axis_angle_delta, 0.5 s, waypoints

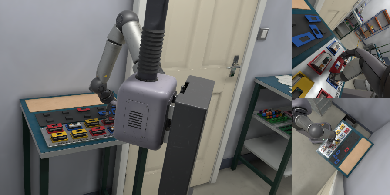R 262 -361 906, 0 1 -100, -71 -70 -1, 55, tips 13 6 104, 20 74 105, 6 74 105, -9 36 47. Base. Camera -163 882 1626, 21 -89 -41, -95 -28 13

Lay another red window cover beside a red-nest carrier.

position: -8.3 -2.8 -0.8; rotation: -0.23 0.95 -0.23 0.4; gripper: 4.0; thumb: 0.1 1.3 -0.1; index: 0.0 -0.7 0.0; middle: 0.0 -0.6 -0.1; ring: 0.0 0.0 0.0
base: 0.0 0.0 0.0
